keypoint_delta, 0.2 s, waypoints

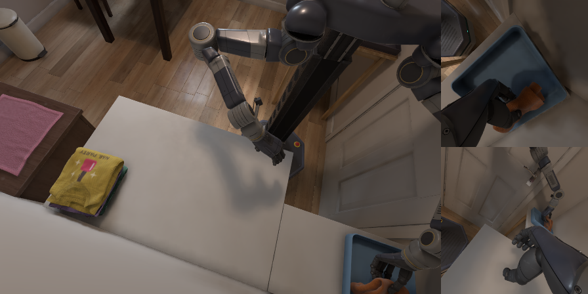R 234 711 304, 10 99 -4, 92 -11 -37, 56, tips 15 12 124, 21 82 125, 4 82 125, -13 83 122, -28 85 109. L 612 760 -148, -28 46 -84, -15 -89 -43, 7, tips 15 -36 124, 21 -58 125, 4 -59 124, -12 -54 122, -28 -56 109. Base. Camera 1615, 7 91 41, 100 -7 0

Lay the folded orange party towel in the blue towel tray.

R500501501t500501500i500500500m500500500r500500500 L502506508503512505501499499t502485495i500509497m500503499r500500500l500500500 B500500500
